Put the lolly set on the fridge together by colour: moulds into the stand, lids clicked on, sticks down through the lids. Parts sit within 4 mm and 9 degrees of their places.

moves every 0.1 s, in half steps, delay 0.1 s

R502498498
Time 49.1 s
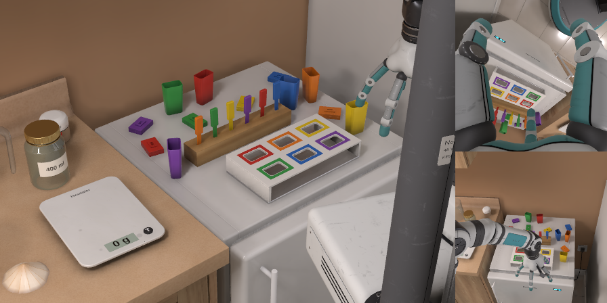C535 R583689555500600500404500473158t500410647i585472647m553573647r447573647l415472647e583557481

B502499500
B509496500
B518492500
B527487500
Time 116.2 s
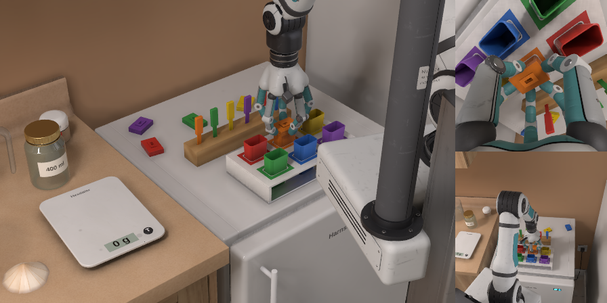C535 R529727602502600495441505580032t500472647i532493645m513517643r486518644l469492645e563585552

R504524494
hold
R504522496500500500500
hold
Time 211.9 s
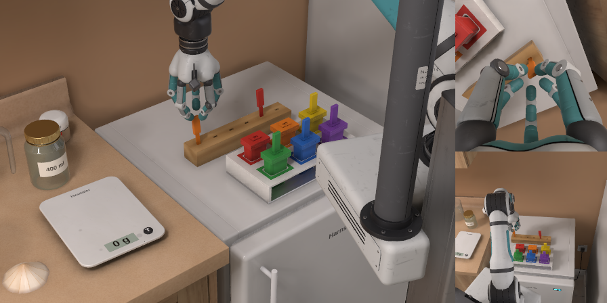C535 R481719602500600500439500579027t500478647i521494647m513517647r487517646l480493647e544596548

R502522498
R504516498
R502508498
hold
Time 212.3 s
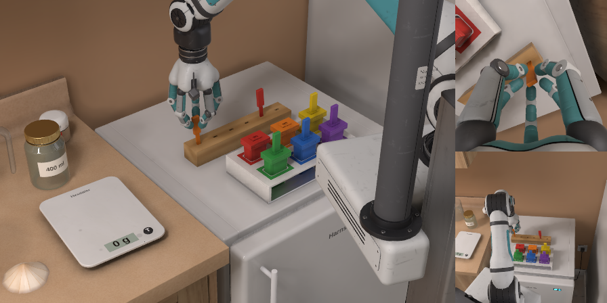C535 R481723602500600500439500579027t500478647i521494647m513517647r487517646l480493647e542598549

R502498498
hold
Rt500502500i498500500m499498500l502501500
Rt500505500i495501500m497496500r502497501l505502500
Rt500505500m497496500
Rt500505500i495502500m496496500r503496500l505501500
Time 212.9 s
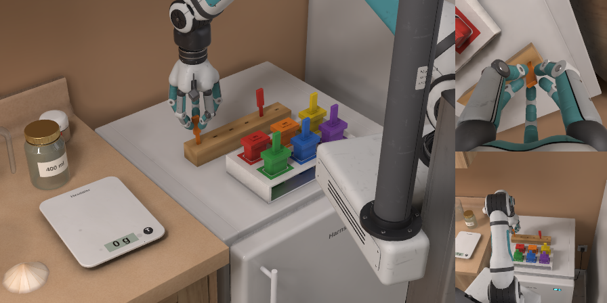C535 R481723602500600500438500579023t500482647i518494647m511515647r488516647l482495647e542598549

Rt500505500i495502500m496495500r504495500l505501500
Rt500505500i495502500m496495500r504495500l506502500
Rt500505499i499500499m498497499r503495499l501500499
Rt500505500m500499499
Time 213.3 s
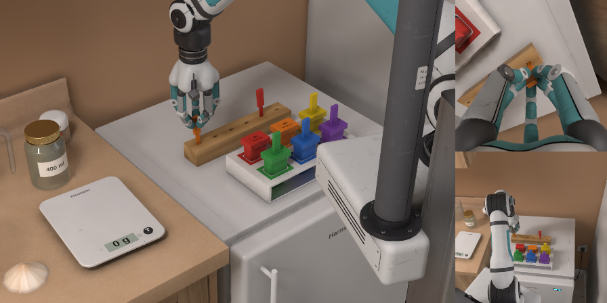C535 R481723602500600500438500579011t500488647i515495648m508512648r491512648l485495648e542597549

Rt500505500r501499499
Rt500502498i493503497m496494497r504495497l508503497
Rt500507494i485505492m490487491r509488492l515505492
Rt500512491i478507487m486481486r513482486l522507487
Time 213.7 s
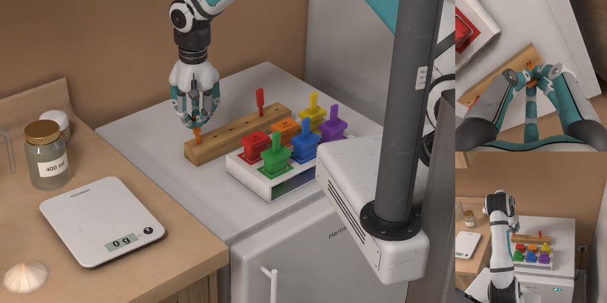C535 R481723602500600500438500579008t500490647i515495647m508511647r492511647l485495647e542598549

R502496498t500514491i478508485m487481485r513482485l523508485
R502484498i478508486m488482486r512483486
R502468498r512483487l522507486
R502448500i478507486
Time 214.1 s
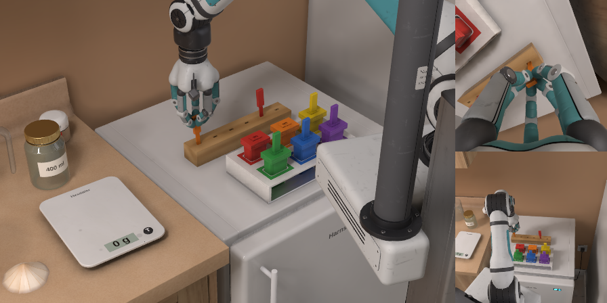C535 R481721602500600500438500579005t500491646i514495647m506509646r494509646l486496647e543596548

R510434498
R540426500
R576424500
R602426499
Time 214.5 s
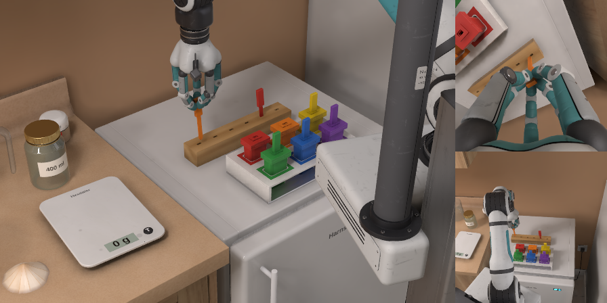C535 R486708602500600500438500579005t500491646i514495647m506509646r494509646l486496647e552586544

R612432500
R614438500m488483487r511483487l523506485
R614440500500500498500
R608448499
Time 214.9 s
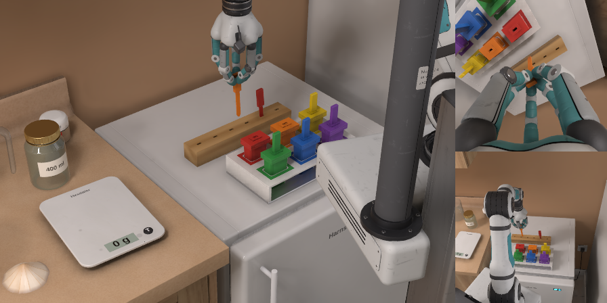C535 R509694602499600500439499579005t500491646i514495647m506509646r493509646l486496647e568575536

R596458499
R570476499
R544492498
R522500499
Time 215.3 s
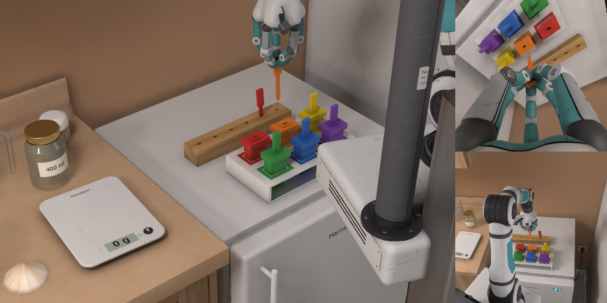C535 R527686602499600500439500579005t500491646i514495647m506509646r493509646l486495647e577570530

hold
hold
hold
R504512496500500502500
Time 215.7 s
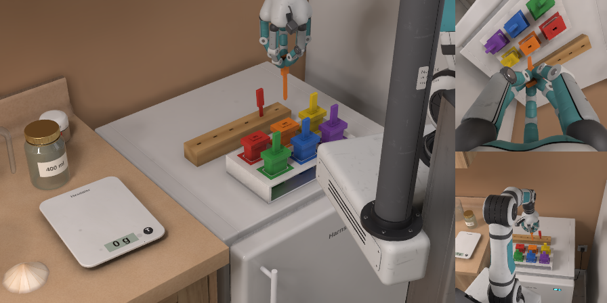C535 R528687602500600500439500579005t500491646i514495647m506509646r493509646l486495647e577570530

R506528492500498504500
R508542490498498506500i478506486m489483487l523505486
R510548491498496506500
R508542492
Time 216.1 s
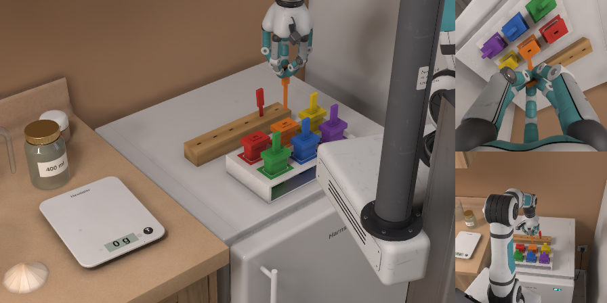C535 R529695601497600499437499578005t500491646i514495647m506509646r493509646l486495647e576571533

R504530496500498504500
R502520498
R504514498
R504512498
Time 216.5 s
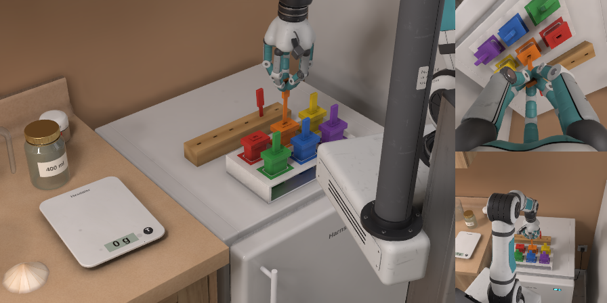C535 R530700600495600498437498577005t500491646i514495647m506509646r493509646l486495647e575572535

R502510498
R502506498t500514491m490483487r510483487l523506485
hold
hold
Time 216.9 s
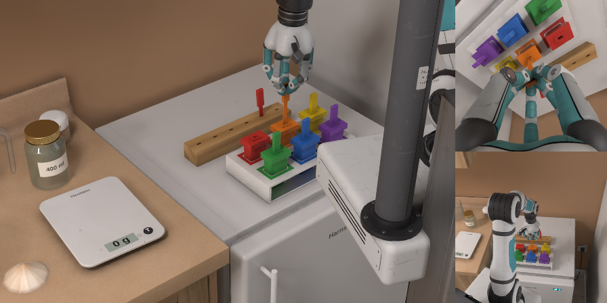C535 R530702600495600498437498577005t500491646i514495647m506509646r493509646l486495647e574573536

hold
R502516498
R502536500
R502550500
R504554500
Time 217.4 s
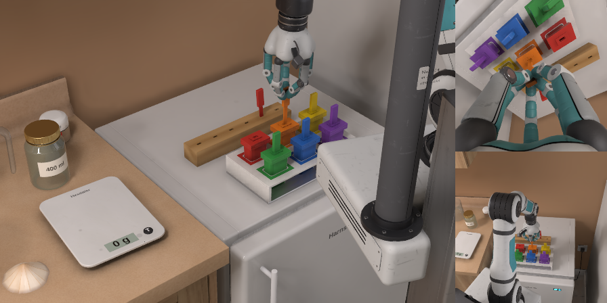C535 R530707601495600498437498577005t500491646i514495647m506509646r493509646l486495647e572575540

R504544498
R502530498
R502514498i478506486m491483488l523505485
R502504498
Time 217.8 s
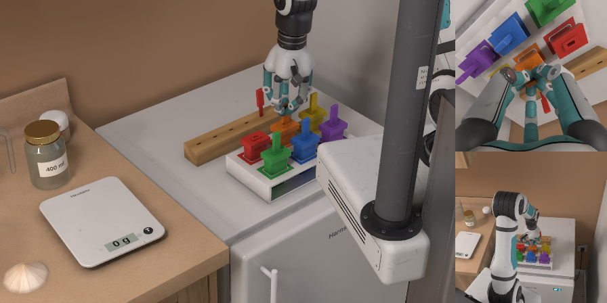C535 R530716601495600498436498577005t500491646i514495647m506509646r493509646l486495647e569578544

hold
hold
R502498498t500511493i483505490m493487491r508487491l518504489
R502496498t500504498i494502497m498495497r503496497l506502497
Rt500499500i501500500m500501500r500501500l499500500
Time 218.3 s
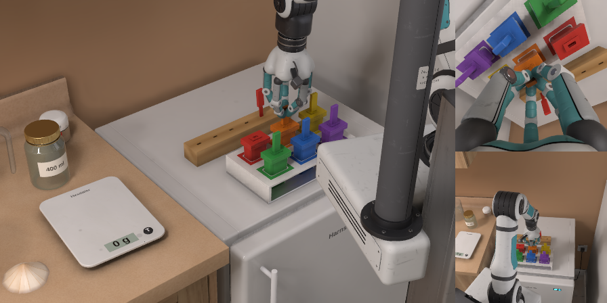C535 R530716600495600498437498577006t500490646i515495647m507509646r493509646l486495647e569578544

R502496498
Rm500500499r499500500
R502492500t500499499i500500499m501500499r499500499l500500499
R502474500t500497499i502499499m502502499r498502499l498499499
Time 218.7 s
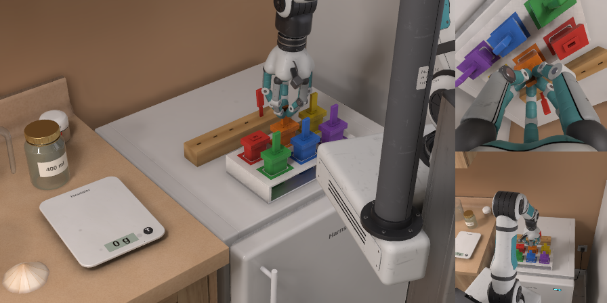C535 R530716600495600498436498577010t500488646i516494647m508511646r492511647l484494647e570578543

R502456504t500492500i506498499m505506500r495506499l494498499
R490448534502502498500t500491500i508498499m505507500r495507500l493498499
R477452567502502496500t500494501i505499500m504505501r497505501l496499500
R467478595500502496500t500497501i501500501l499500501
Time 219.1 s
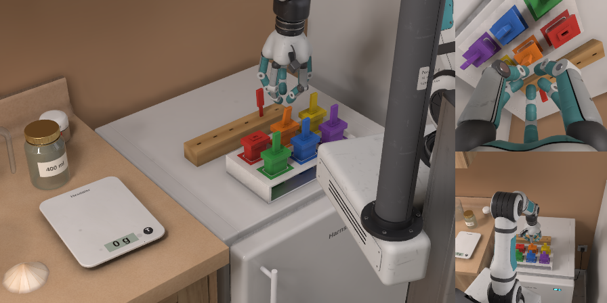C535 R527706608496600499437498578025t500480646i523492646m512517646r488517646l479493646e570577543

R463506604500500496500i498501501
R467528597502500496500l501501500
R474538575502502496500
R486538541
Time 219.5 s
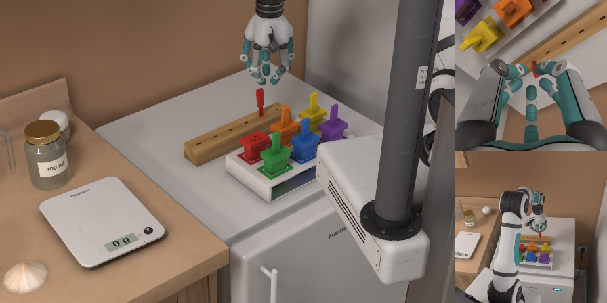C535 R520711628500600499438501578027t500478647i521493647m513518647r488518647l479493647e563589557

R495530516
R502516502
hold
hold
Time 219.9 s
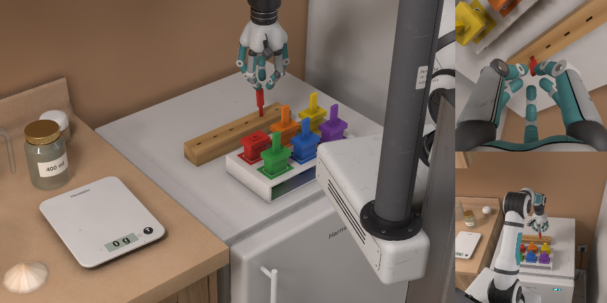C535 R519715630500600500438500578027t500478647i521493647m513518647r488518647l479493647e561592560

hold
hold
hold
hold
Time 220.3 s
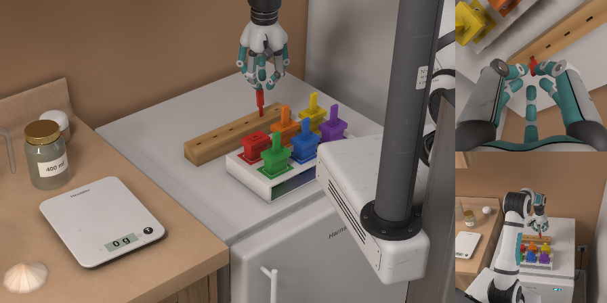C535 R519715630500600500438500579027t500478647i521493647m513518647r488518647l479493647e562592559

R496508498500498500500
R492518500
R494526500
R498528500
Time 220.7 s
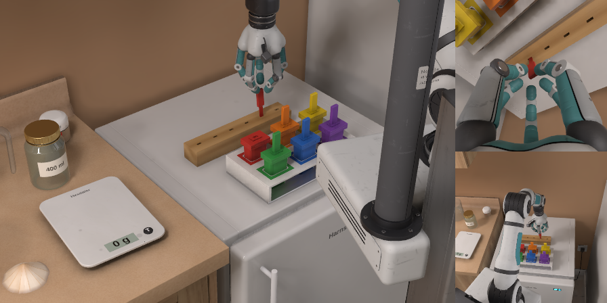C535 R517719630500600500437500578027t500478647i521493647m513518647r488518647l479493647e560595561

R500524498
R502516498
R502508498
hold
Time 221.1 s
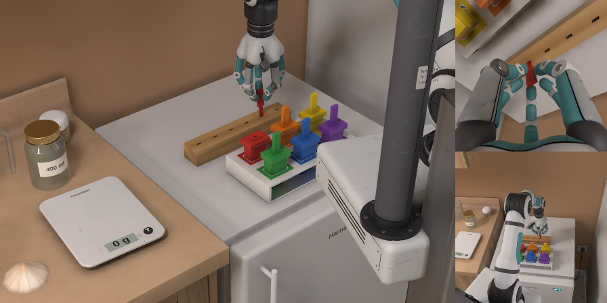C535 R517723630500600500437500578027t500478647i521493647m513518647r488518647l479493647e559597562

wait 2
Rt500504500i496501500m498497500r502497500l503501500
Rt500505500i495502500m497496500r503496500l505501500
Rt500505500i495502500m497496500r503496500l505501500
Rt500505500i494502500m497496500r503496500l505502500
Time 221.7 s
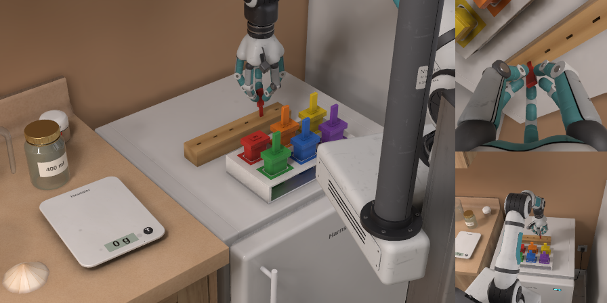C535 R517723630500600500437500578020t500482647i517494647m511515647r489515647l482494647e559597562

Rt500505500i494502500m497496500r503496500l505502500
Rt500505500i499500500m497495500r503495500l501500500
Rt500505500i500500499m496495500r503495500
Rt500505500m499499499r500499499
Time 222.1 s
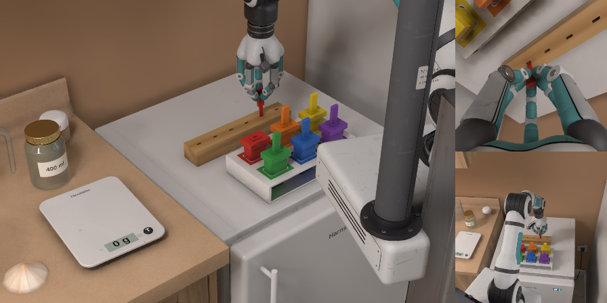C535 R517723630500600500437500578010t500488647i515495648m508511648r492511648l484495648e559597562

Rt500501499i495502498m498497498r502497498l504502498
Rt500506496i487504494m493490494r507491494l512505494
Rt500511492i480506488m489483488r512484488l519507488
Rt500515490i477507485m487481485r513481485l523507485
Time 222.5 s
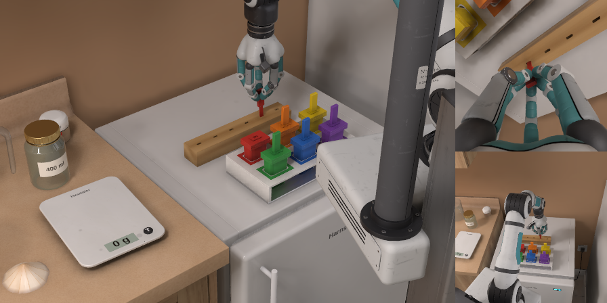C535 R517723630500600500437500578007t500490646i514495647m507510647r493510647l485495647e559597562

R502490498t500514491
R502478498r512483486l522506486
R502460498m488483486
R502440498
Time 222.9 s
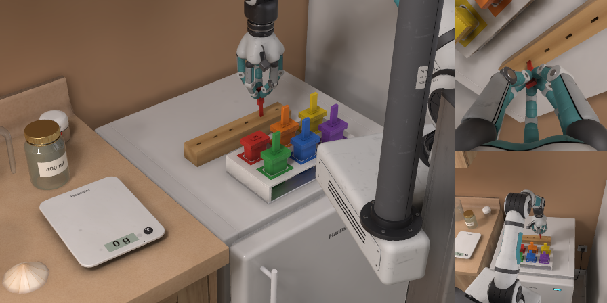C535 R517721630500600500437500578005t500491646i514496647m506509646r494509646l485496647e560595561

R501428482
R496424450
R492424424
R491428407
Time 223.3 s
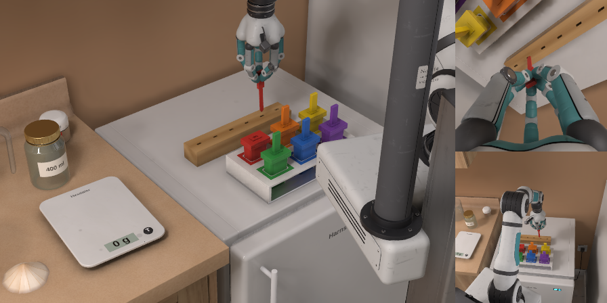C535 R516706624500600500437500578005t500491646i514496647m506509646r494509646l485496647e563584550

R491434401500502500500
R489438399
R491444403r511483487l522505486
R492452414498502500500
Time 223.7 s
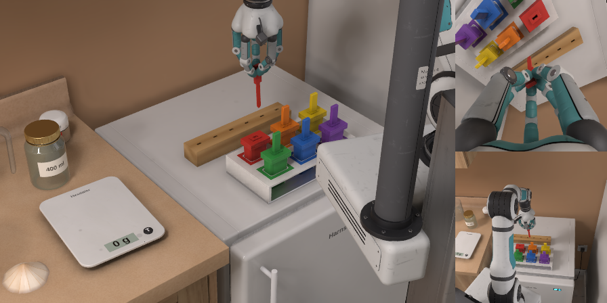C535 R513692603500600501438499579005t500491646i514496647m506509646r494509646l485496647e569574534

R495466432
R496484454
R497496474
R500500490
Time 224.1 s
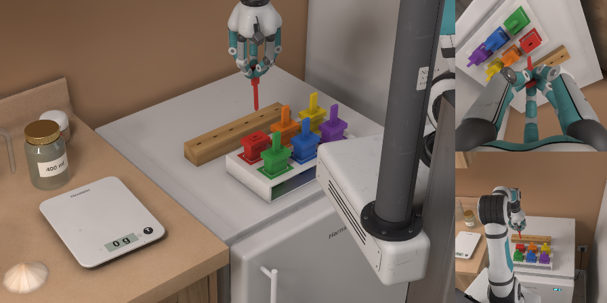C535 R512686590500600500439500579005t500491646i514496647m506509646r494509646l485495647e572570527

hold
hold
Ri477506485m489483487l523504486
R502500498
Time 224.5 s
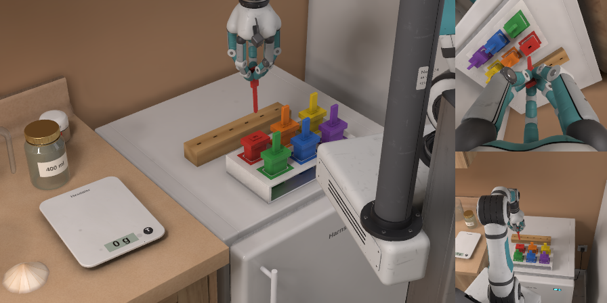C535 R512687589500600500439500579005t500491646i514496647m506509646r494509646l485495647e572570527

R504514496500500502500
R506528494500498504500
R508542492500496506500
R510548491500496508500
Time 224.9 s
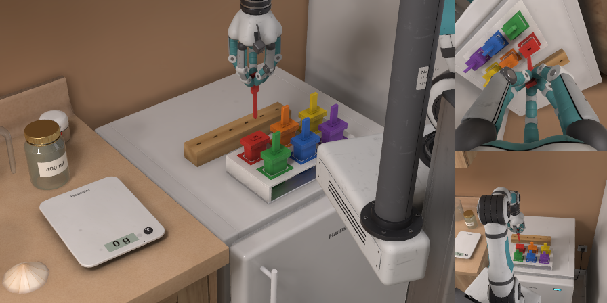C535 R512692589498600500438499578005t500491646i514496647m506509646r494509646l486495647e571571528

R508542492
R506532496
R502522498
R502514498
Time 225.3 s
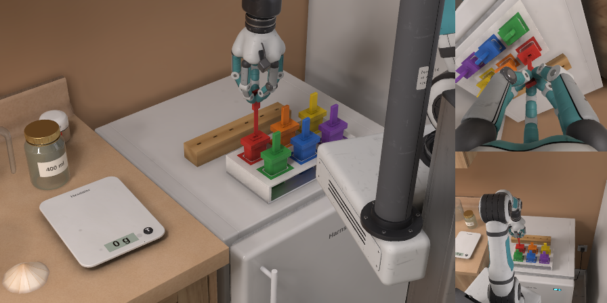C535 R513700588495600499437498578005t500491646i514496647m506509646r494509646l486495647e570572531

R502510498i477505485r510483487
R504510498
hold
hold
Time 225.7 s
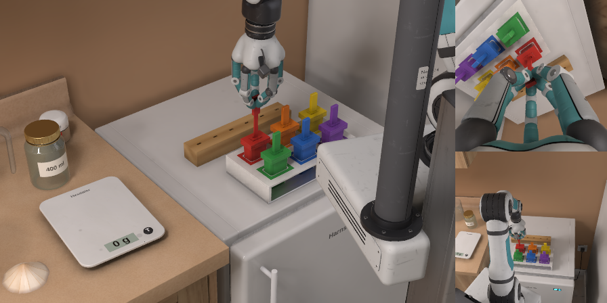C535 R513703588495600499437498578005t500490646i514495647m506509646r494509646l485495647e569573532

R502498498
hold
R502502498
R502516500
R502532500
R502548500
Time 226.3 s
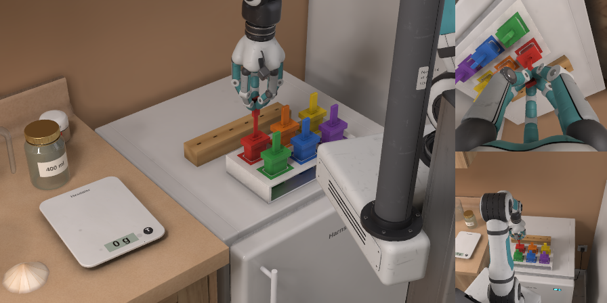C535 R513705588495600499437498578005t500490646i514495647m506509646r494509646l485495647e567574534

R502554498
R504546498
R504530498
R504514498t500515490i477505485m490483487r510484488
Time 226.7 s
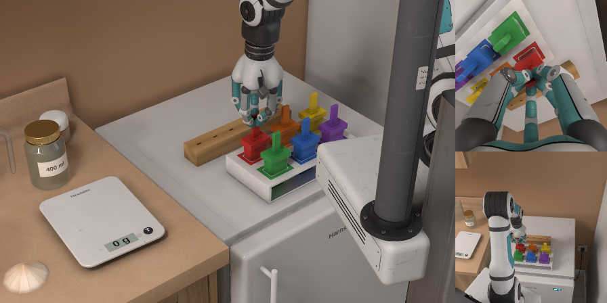C535 R513716588496600499437498578005t500490646i514495647m506509646r494509646l485495647e563578538

hold
R502500498
hold
Rt500511493i482503489m493487491r508488491l518503490
R502498498t500504498i494501497m497495497r503496497l506501497
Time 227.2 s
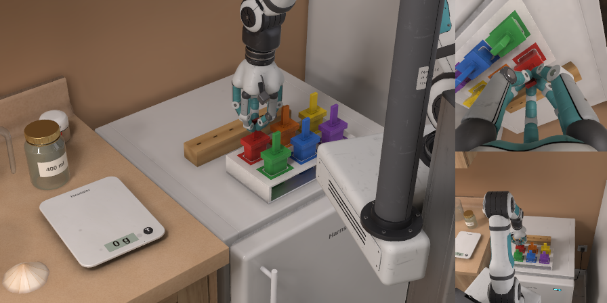C535 R513717588495600499437497578005t500490646i514495647m506509646r494509646l485495647e562578539

Rt500499500i501500500m500501500r500501500l499500500
R502498498
R502496498m500500499r499500500
Rt500499499i500500499m501500499r499500499l500500499
